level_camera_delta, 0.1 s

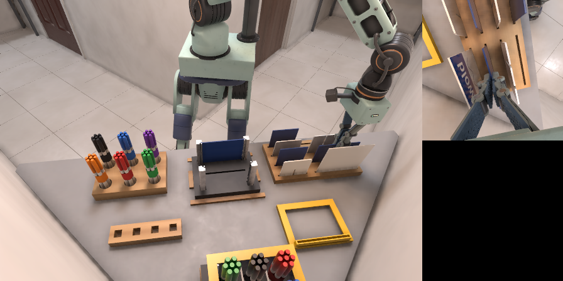R 373 530 481, 0 100 1, -12 -1 99, 2. Base. Camera 625, 0 73 68, 100 0 0

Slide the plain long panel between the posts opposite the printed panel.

R500496500500500500498 B500500500
